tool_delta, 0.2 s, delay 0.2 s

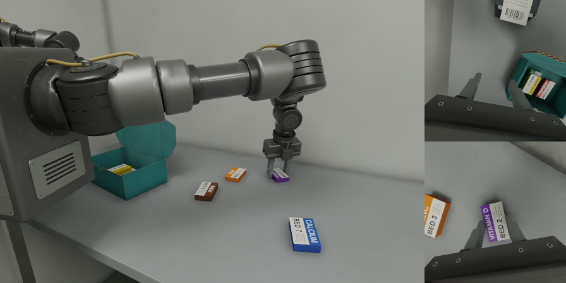R 207 381 868, -4 97 24, 98 0 19, 45. L -470 230 1023, 6 99 11, 85 1 -52, 60. Base. Camera 403, -1 29 96, 100 4 0

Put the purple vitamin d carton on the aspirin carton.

R508501473500501500497 L500500500 B500500500
